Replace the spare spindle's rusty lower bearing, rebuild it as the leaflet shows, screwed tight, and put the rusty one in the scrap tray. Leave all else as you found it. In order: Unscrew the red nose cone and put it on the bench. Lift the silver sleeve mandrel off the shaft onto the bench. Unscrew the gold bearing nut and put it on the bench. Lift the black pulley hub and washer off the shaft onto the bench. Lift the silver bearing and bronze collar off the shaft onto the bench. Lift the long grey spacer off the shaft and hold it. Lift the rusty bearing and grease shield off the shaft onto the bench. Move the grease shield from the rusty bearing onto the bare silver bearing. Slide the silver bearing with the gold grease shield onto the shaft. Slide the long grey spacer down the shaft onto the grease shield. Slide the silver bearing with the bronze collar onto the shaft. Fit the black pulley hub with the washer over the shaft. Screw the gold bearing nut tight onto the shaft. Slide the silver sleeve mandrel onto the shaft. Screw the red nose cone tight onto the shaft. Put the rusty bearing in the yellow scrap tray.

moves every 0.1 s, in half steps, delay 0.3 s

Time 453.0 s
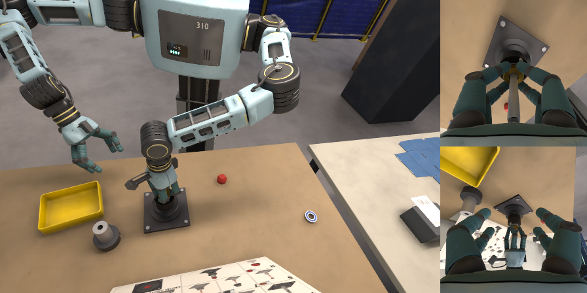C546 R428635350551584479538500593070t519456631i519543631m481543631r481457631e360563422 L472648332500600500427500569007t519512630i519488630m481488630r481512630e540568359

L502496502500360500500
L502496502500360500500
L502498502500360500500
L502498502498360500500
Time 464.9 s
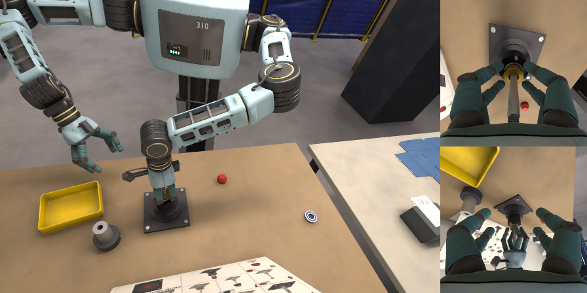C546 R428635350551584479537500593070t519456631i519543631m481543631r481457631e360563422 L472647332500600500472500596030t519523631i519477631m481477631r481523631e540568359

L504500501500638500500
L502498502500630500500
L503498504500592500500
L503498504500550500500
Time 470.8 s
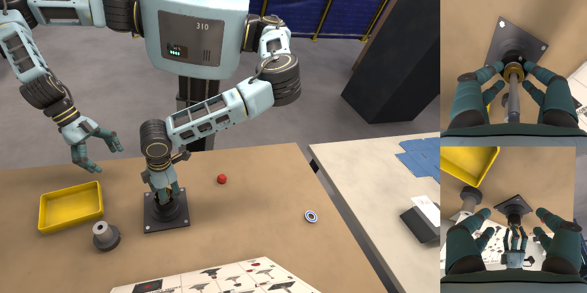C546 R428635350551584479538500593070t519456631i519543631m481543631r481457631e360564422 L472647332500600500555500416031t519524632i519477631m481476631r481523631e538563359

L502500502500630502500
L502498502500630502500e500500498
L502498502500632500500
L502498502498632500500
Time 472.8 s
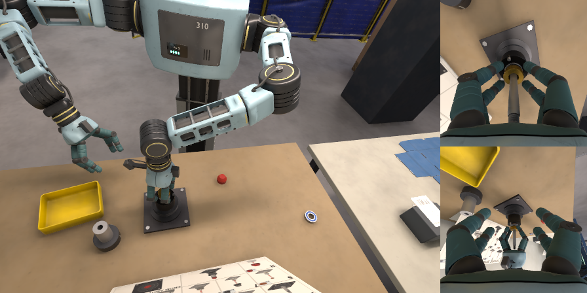C546 R428635350551584479538500593070t519456631i519543631m481543631r481457631e360563422 L472647332500600500518500598030t519523631i519477631m481476631r481523631e540568359

hold
Lt500494500i500506500m500506500r500493500
Lt500488500i500512500m500512500r500487500
Lt500489500i500512500m500512500
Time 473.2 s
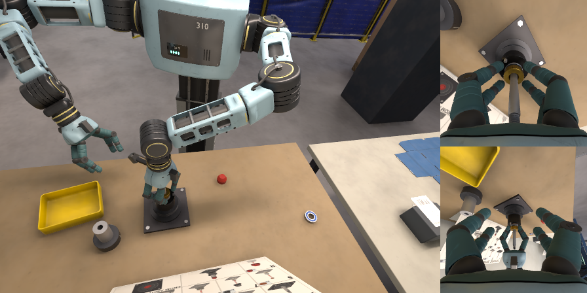C546 R428635350551584479538500593070t519457631i519543631m481543631r481457631e360564422 L472647332500600500538500593030t519523631i519477631m481476631r481523631e540567359

Lt500496499i500506498m500506498r500493498
Lt500495497i500509496m500510496r500489495
Lt500495497i500510495m500511495r500488494
L502498502500492500500
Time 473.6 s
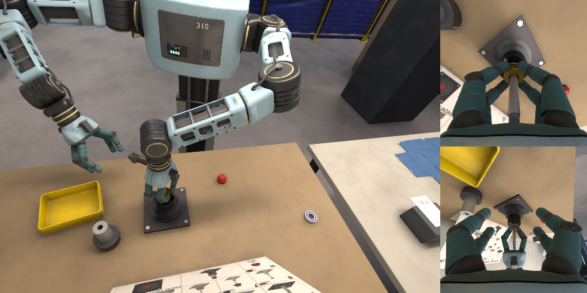C546 R428634350551584479538500593070t519456631i519543631m481543631r481457631e360564422 L472647332500600500538500593011t519513632i519486631m481484632r481515632e540567359

L504498501498456500500t500496498
L505496503498414500500m500510496
L505496503498382500500
L502496502500370500500t500495498i500509496m500511495r500488495
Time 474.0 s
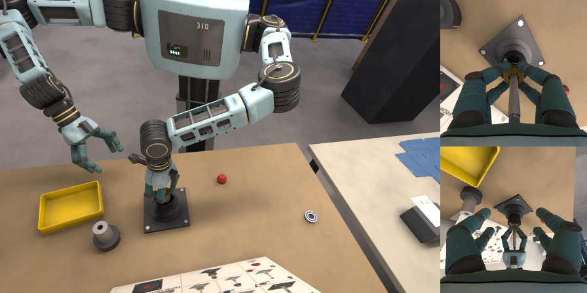C546 R428635350551584479538500593070t519456631i519543631m481543631r481457631e360564422 L472647332500600501535499594008t519512630i519488630m481486630r481514631e540567359

L502496502500368502500t500494497i500511495m500513494r500487494
L503496504500368502500t499493497i500513494m500514494r500485493
L503496504498368500500
L503496504500366500500
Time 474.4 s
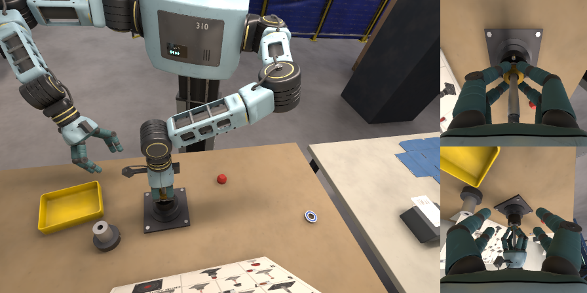C546 R428635350551584479538500593070t519456631i519543631m481543631r481457631e360564423 L472647332500600500469500595007t519512629i519489630m481487630r481513630e540567359

L503496504500366500500
L503496504500366500500
L503496504500368500500
L503496504500368500500
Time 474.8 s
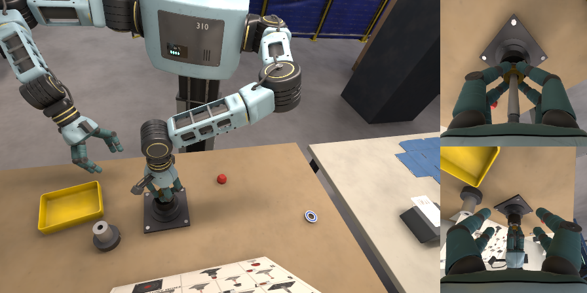C546 R428635350551584479538500593070t519456631i519543631m481543631r481457631e360564423 L472647332500600500411500545006t519511629i519489629m481487630r481513630e540567359

L503496504500368500500e492490499
L503496504500368500500
L503496504500368500500
L503496504500366500500
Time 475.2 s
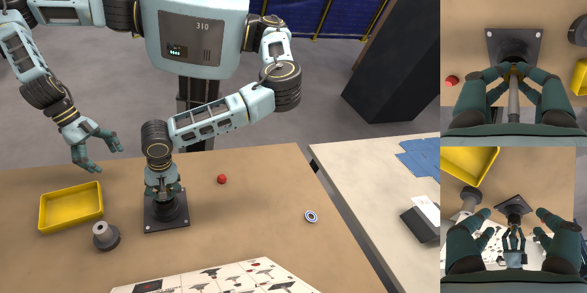C546 R428635350551584479537500593070t519457631i519543631m481543631r481457631e360564423 L472647332500600500405500468006t519511629i519489629m481487630r481513630e540567359

L503496504500366500500
L500496502500368500500
L500494502500368500500
L500494502500368500500
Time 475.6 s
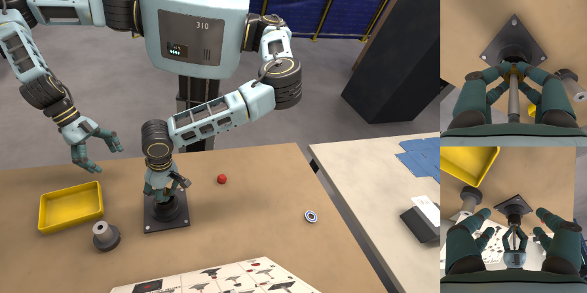C546 R428635350551584479538500593070t519456631i519543631m481543631r481457631e360563422 L472647332500600500456500410006t519511629i519489629m481487630r481513630e540565359

L502492502500366500500
L502492502500366500500
L502494502500368500500e494490501
L502496502500376500500
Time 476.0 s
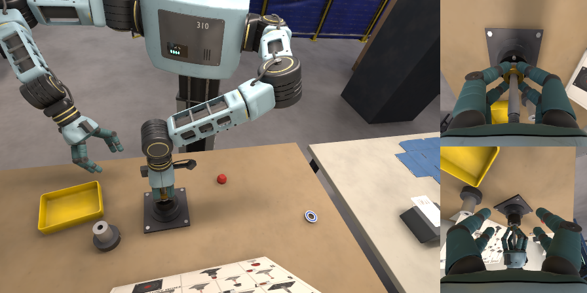C546 R428634350551584479538500593070t519457631i519543631m481543631r481457631e360563422 L472646332500600500533500406006t519511629i519489629m481487630r481513630e539564359

L502496502500412500500
hold
L502498502500484500500
Lt500496499i500510496m500511496r500488495
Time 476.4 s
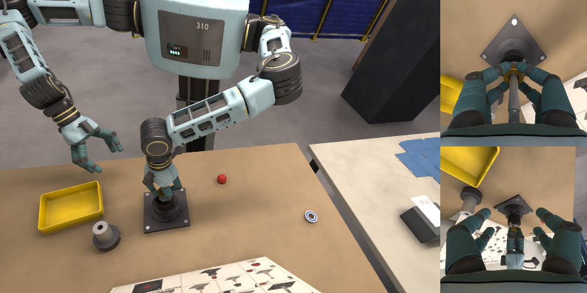C546 R428635350551584479537500593070t519456631i519543631m481543631r481457631e360564422 L472646332500600500589500455006t519511629i519489629m481487630r481513630e538562359

Lt500498499i500507497m500508497r500490496
hold
R504500501 L503498504
R516504497 L505490503
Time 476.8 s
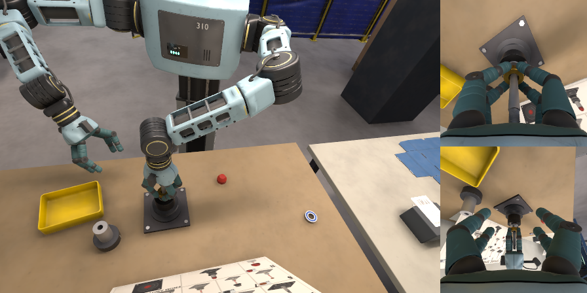C546 R428634350551584479538500593070t519456631i519543631m481543631r481457631e360564423 L472646332500600500594500467006t519511629i519489629m481487630r481513630e538562359

R533510490 L504478501
R560520480 L502452502
R584530470 L502426502
R601538463 L502404502500502500500t499496499i500509496m500510496r500488495
R609542460e565504392 L504396501500504500500t499494498i500511495m500512495r500486494
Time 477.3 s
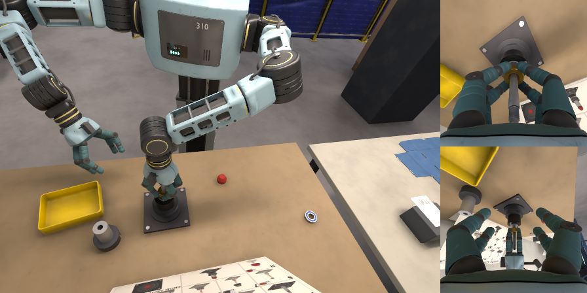C546 R430635349551584479538500593070t519456631i519543631m481543631r481457631e361564420 L472644332500600500594500467007t519512629i519489629m481487630r481513630e539561359

R609546460 L512402498500512500500t500493498i500513494m500514494r500485493
R605548462 L523418492500522500500
R600550465 L544456483502534500500
R594548468 L564494471502546500500m500513494r500485493
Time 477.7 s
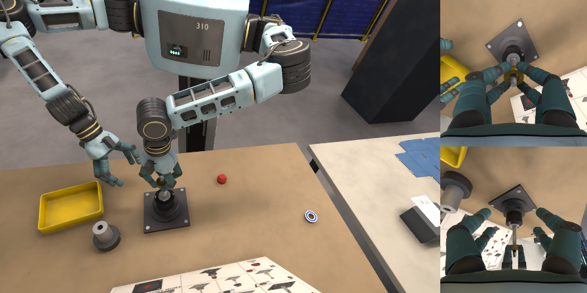C546 R445642343551584480537500593070t519457631i519543631m481543631r481457631e368564405 L472630332500600499594500466006t519512629i519489629m481487630r481513630e541554360

R580544470 L581534462502556500500
R567538477 L588560459500562500500
R544526485 L590576459500566500500
R527514491 L589582461498568500500
